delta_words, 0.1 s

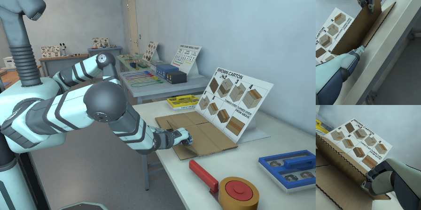R 93 449 680, 38 80 46, 77 -55 33, 0, tips 12 32 103, 16 42 104, 3 43 104, -11 41 102. L -43 536 802, 26 96 2, -96 26 -7, 26, tips 47 -87 62, 22 -121 80, 4 -131 83, -15 -123 80. Base. Camera 1282, -2 38 93, 100 5 0

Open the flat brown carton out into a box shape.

R left 4 near 2 cw 1t500526487i501487493m501494497r501495498 L left 10 down 6 near 5 tipleft 2 close 15t500500500i500503503m499509510r501505505 B500500500
